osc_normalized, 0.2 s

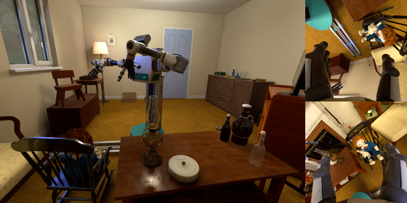R 498 -243 538, 68 60 -42, 37 -78 -51, 126, tips 0 -76 145, 23 74 147, 0 74 147, -23 74 147. L 501 240 537, 8 -29 -95, 96 27 0, 126, tips 0 76 145, 23 -74 147, 0 -74 147, -23 -74 147. Base. Camera 1138 1060 652, -73 -63 -28, -66 75 2

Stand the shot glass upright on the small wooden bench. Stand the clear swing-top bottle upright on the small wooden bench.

[0.000, 0.000, 0.000, 0.000, 0.000, 0.000, -1.00, 0.000, 0.000, 0.000, 0.000, 0.000, 0.000, 0.000, 0.000, 0.000, 0.000, 0.000, 0.000, 0.000, 0.000, 0.000, 0.000, 0.000, 0.000, -0.99, 0.000, 0.000, 0.000, 0.000, 0.000, 0.000, 0.000, 0.000, 0.000, 0.000, 0.000, 0.000, -0.043, 0.037, 0.040]
